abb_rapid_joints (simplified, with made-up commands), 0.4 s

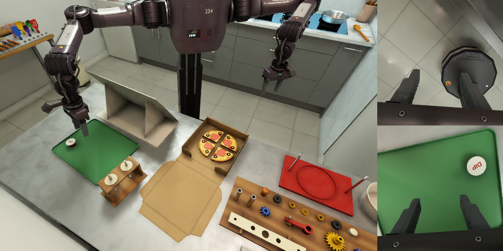R joints 117 82 -127 81 -73 -2 -40, 446 -588 127, 12 -12 -98, -78 -62 -2, 58. L joints 119 71 -122 124 -81 5 -40, 381 306 153, 0 0 -100, 0 -100 0, 60. Torso joints 795. Base. Camera 1080 -260 750, -67 14 -73, 21 98 0
T_ROB_R: MoveAbsJ [117.3,82.2,-126.7,80.8,-73.5,-1.9,-40.2], v10, fine, tool0;
T_ROB_R: g_MoveTo 58.4;
T_ROB_L: MoveAbsJ [118.7,71.4,-122.3,123.5,-80.8,4.7,-40.2], v10, fine, tool0;
T_ROB_L: g_MoveTo 59.6;
Set_torso [794.8];
Set_base [0.0,0.0,0.0];

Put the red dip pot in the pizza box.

T_ROB_R: MoveAbsJ [110.6,87.2,-126.9,71.4,-64.6,0.0,-58.7], v300, fine, tool0;
T_ROB_L: MoveAbsJ [118.6,71.3,-122.4,123.3,-80.7,4.7,-40.3], v10, fine, tool0;
Set_base [0.0,0.1,0.0];
